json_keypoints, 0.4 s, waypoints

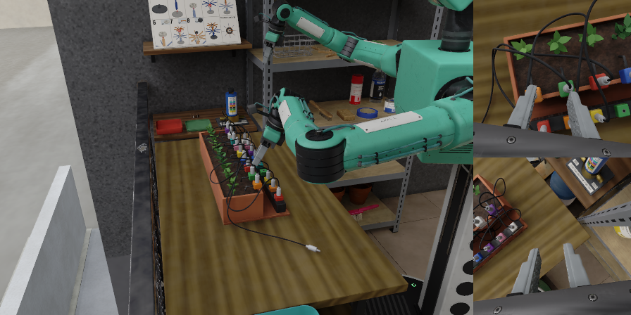R 588 -525 1204, 29 -11 -95, -21 -98 5, 30. L 596 39 1012, 45 4 -89, -5 -100 -7, 40. Base. Camera 535 1141 1569, 10 -89 -45, -99 -10 -2
{"right": {"points": [553.3, -512.0, 1317.8, 593.1, -500.5, 1202.5, 582.9, -548.9, 1204.8]}, "left": {"points": [542.2, 34.1, 1118.4, 595.1, 9.5, 1009.4, 597.8, 69.2, 1013.7]}, "base": [0.0, 0.0, 0.000]}

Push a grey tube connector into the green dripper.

{"right": {"points": [554.4, -511.3, 1317.5, 594.1, -500.0, 1202.2, 583.9, -548.4, 1204.5]}, "left": {"points": [561.2, 109.8, 1128.3, 576.4, 90.2, 1007.1, 585.5, 149.1, 1013.5]}, "base": [0.3, -0.3, -0.001]}
